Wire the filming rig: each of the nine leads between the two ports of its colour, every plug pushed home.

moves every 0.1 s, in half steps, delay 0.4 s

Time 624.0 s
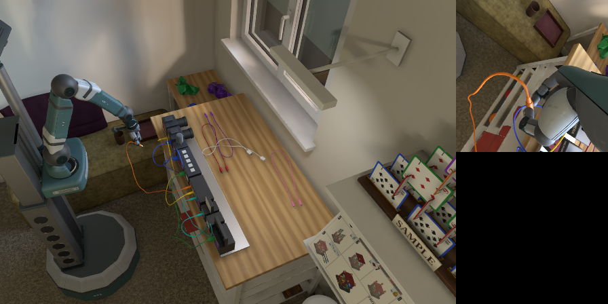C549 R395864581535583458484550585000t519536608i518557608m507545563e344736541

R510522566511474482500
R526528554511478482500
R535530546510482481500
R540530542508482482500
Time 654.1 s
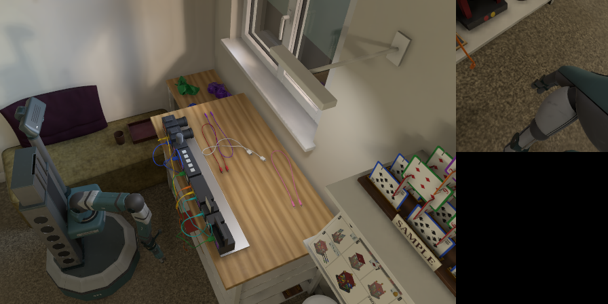C549 R413999508491587549551546427096t515487623i524606624m506606625e398888502

hold
hold
hold
hold
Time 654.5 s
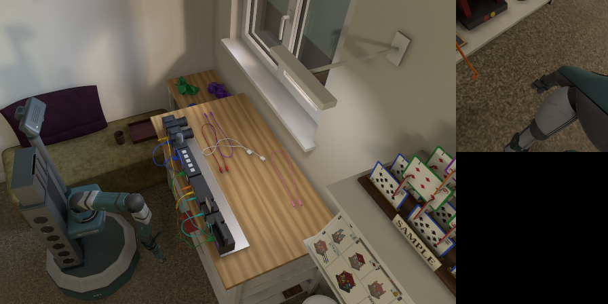C549 R413999508491587549551546427096t515487623i524606624m506606625e398888502

hold
hold
hold
hold
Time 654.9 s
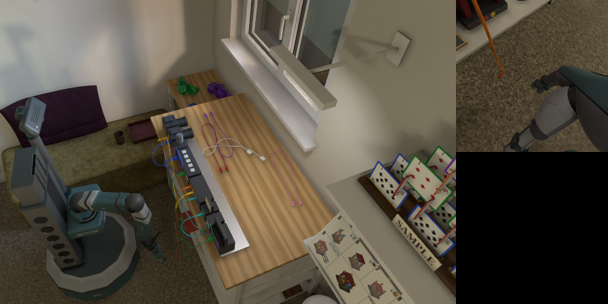C549 R413999508491587549551546427096t515487623i524606624m506606625e398888502

hold
hold
hold
hold
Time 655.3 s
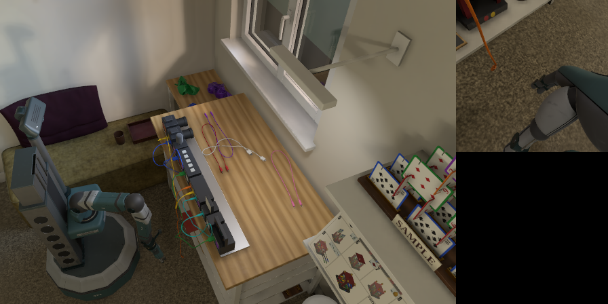C549 R413999508491587549551546427096t515487623i524606624m506606625e398888502

hold
hold
hold
hold
